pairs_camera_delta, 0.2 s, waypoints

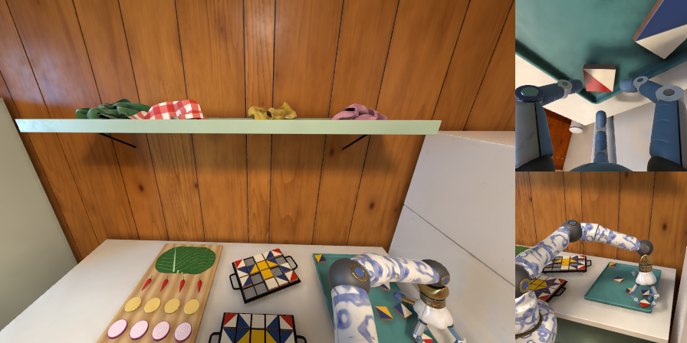R 574 555 609, 15 97 17, 95 -19 25, 60, tips 0 -38 140, 33 19 140, -33 19 140. Base. Camera 768, 0 -94 -35

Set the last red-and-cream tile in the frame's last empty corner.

position x=+0 y=+9 z=+0 rotation rx=-0.1 ry=+0.0 rz=-0.2 grip=+1 thumb thumb_x=+0 thumb_y=+0 thumb_z=+0 index index_x=+0 index_y=+0 index_z=+0 middle middle_x=+0 middle_y=+0 middle_z=+0 | base forward=+0 left=+0 turn_left=+0.0
